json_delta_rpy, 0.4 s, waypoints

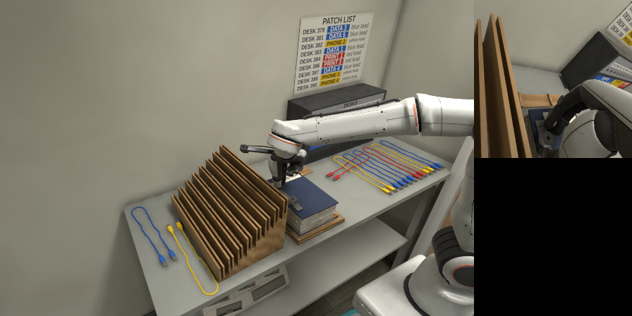R 521 236 124, 0 -3 -100, 78 -63 2, 33, tips 22 39 177, 34 93 178, 9 94 178, -14 57 94, -30 55 84. Base. Camera -99 695 705, 76 -37 -53, -45 -89 -1

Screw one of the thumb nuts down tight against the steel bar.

{"arm": {"position": {"x": -1.2, "y": -1.0, "z": 1.4}, "rotation": {"roll": 0.8, "pitch": -0.3, "yaw": 37.1}, "thumb": {"thumb_x": -0.1, "thumb_y": -0.6, "thumb_z": -0.2}, "index": {"index_x": 0.0, "index_y": -0.3, "index_z": 0.1}, "middle": {"middle_x": 0.0, "middle_y": -0.3, "middle_z": 0.2}, "ring": {"ring_x": -0.1, "ring_y": -0.5, "ring_z": -0.5}, "little": {"little_x": 0.1, "little_y": 0.2, "little_z": -0.4}}, "base": {"forward": -0.1, "left": -0.1, "turn_left": 0.0}}
